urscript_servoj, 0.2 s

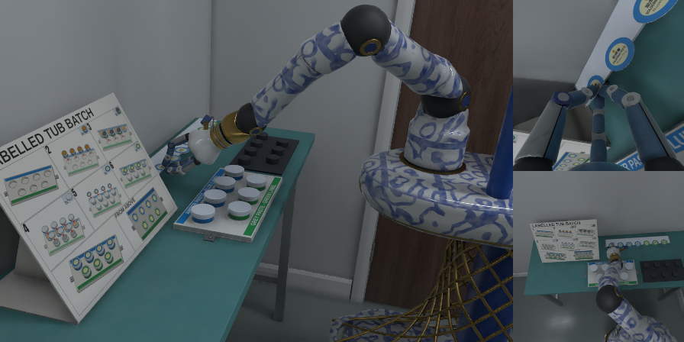R joints -49 57 -42 105 -7 -21 -131, 699 120 67, 81 -5 -59, -59 4 -81, 1, tips 0 -10 147, 7 5 148, -6 4 148. Torso joints 501. Base. Camera 308 1246 578, 14 -91 -40, -98 -18 6
servoj([-0.8523, 0.9974, -0.7387, 1.8302, -0.1194, -0.3585, -2.2913])
rq_move(253)
set_thumb([0.000, -0.010, 0.147])
set_index([0.007, 0.005, 0.148])
set_middle([-0.006, 0.004, 0.148])
set_torso([0.501])
set_base([0.000, 0.000, 0.0000])

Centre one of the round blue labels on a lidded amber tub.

servoj([-0.8574, 0.9723, -0.7441, 1.8411, -0.1303, -0.3502, -2.2934])
rq_move(206)
set_thumb([0.000, 0.019, 0.127])
set_index([-0.025, -0.014, 0.116])
set_middle([0.025, -0.015, 0.117])
